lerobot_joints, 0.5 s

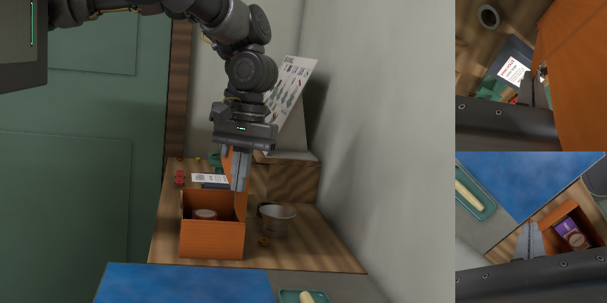R joints 103 5 -126 66 -69 24 -98, 622 -159 1008, -3 -10 -99, -93 37 -1, 1. L joints 104 -3 -131 65 -69 31 -82, 598 127 1005, -9 17 -98, -84 -54 -1, 1. Torso joints 815. Base. Camera 589 -963 1259, 1 97 -23, 100 1 9
{"right_j1.pos": 103.1, "right_j2.pos": 4.7, "right_j3.pos": -125.9, "right_j4.pos": 65.9, "right_j5.pos": -69.1, "right_j6.pos": 24.4, "right_j7.pos": -97.5, "right_grip.pos": 1, "left_j1.pos": 104.2, "left_j2.pos": -2.6, "left_j3.pos": -130.8, "left_j4.pos": 65.3, "left_j5.pos": -69.1, "left_j6.pos": 30.7, "left_j7.pos": -81.8, "left_grip.pos": 1, "t1.pos": 814.8, "forward.pos": 0.0, "left.pos": 0.0, "turn_left.pos": 0.0}

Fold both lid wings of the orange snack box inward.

{"right_j1.pos": 101.9, "right_j2.pos": 5.9, "right_j3.pos": -120.9, "right_j4.pos": 68.8, "right_j5.pos": -72.3, "right_j6.pos": 22.7, "right_j7.pos": -73.4, "right_grip.pos": 0, "left_j1.pos": 101.9, "left_j2.pos": -1.0, "left_j3.pos": -124.0, "left_j4.pos": 65.0, "left_j5.pos": -73.8, "left_j6.pos": 29.8, "left_j7.pos": -61.4, "left_grip.pos": 0, "t1.pos": 815.6, "forward.pos": -0.3, "left.pos": 0.0, "turn_left.pos": 0.0}
